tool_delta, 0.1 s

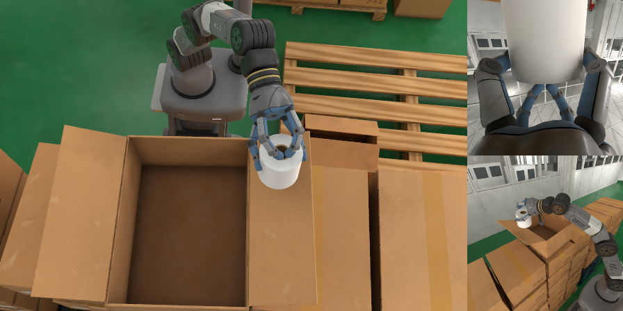R 89 754 337, 23 26 -94, 72 -69 -1, 54, tips 0 -57 123, 59 0 123, 0 11 116, -12 0 116. Camera 2361, 0 91 41, 100 0 0

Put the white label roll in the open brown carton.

R477453510509502501484t502515501i470511498m500500500r500500500
